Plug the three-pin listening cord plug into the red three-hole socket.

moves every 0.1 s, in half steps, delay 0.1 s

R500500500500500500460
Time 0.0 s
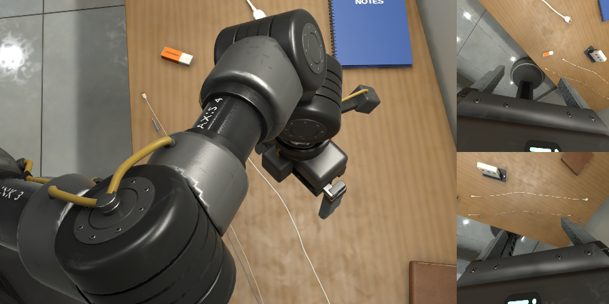C566 R513702334500600500566500425110e481613284 L449695453500600500566500425110e385601454

R503508486502504500460
R508520465508510500460
R512540439514516501460
R514562421520520504460
R505584423521520507460
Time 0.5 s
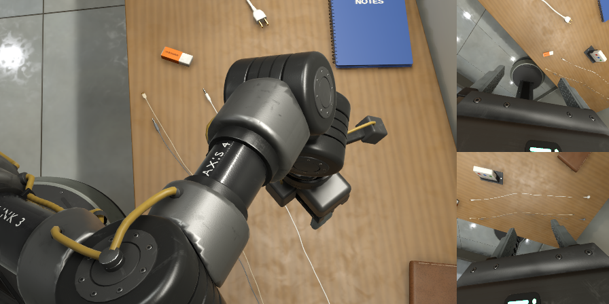C566 R515707326499600506560505420064e480619275 L449695453500600500566500425110e386601454

R495600441523520509460e485622404
R483610467522514511500e486618425
R473616494522510511500e490596453
R465614519522504513500e498580471
R459608538520500513500
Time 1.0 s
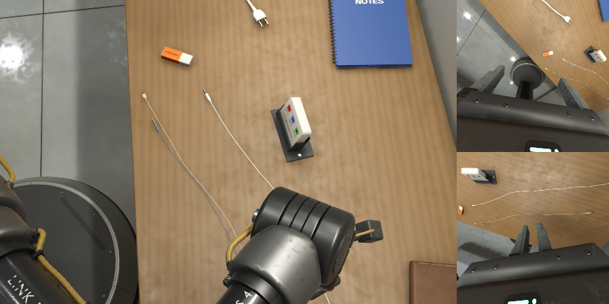C566 R512732317493596526549526417017e477646255 L449695452500600500566500425110e386601454

R457598554520494513500
R452590567518490510500
R449580579517488508500
R447570589515484507500
R446562594515482505500 L498500502
